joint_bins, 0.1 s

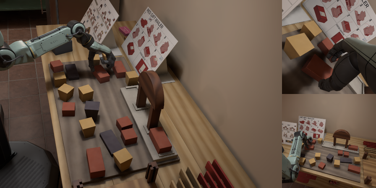R joints -64 4 98 -14 -67 6, 341 457 82, 14 -10 -98, 56 83 0, 72, tips 20 10 148, 31 101 150, 8 102 150, -13 48 80. Torso joints 765. Base. Camera 941 -586 926, -25 73 -64, 90 41 12

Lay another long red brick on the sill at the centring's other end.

128 128 124 127 132 129 144 128 131 128 128 126 128 128 126 128 128 128 128 128 128 128 128
